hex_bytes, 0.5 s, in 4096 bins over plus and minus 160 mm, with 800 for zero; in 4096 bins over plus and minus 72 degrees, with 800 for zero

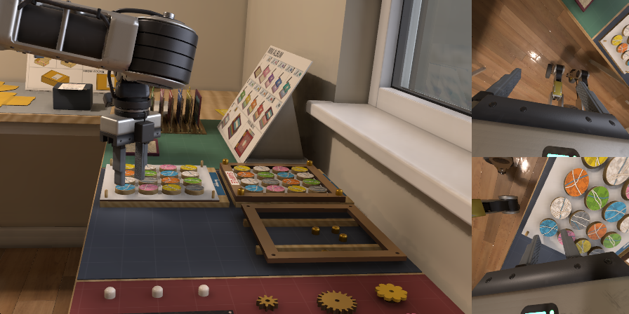R -181 334 994, -2 100 2, 60 0 80, 40. L -458 135 1252, 0 100 0, 62 0 -79, 110. Base. Camera 384, 2 27 96, 100 -7 0

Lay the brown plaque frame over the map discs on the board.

24E8C17C47AF9849F6A26800800800800800800000800800800
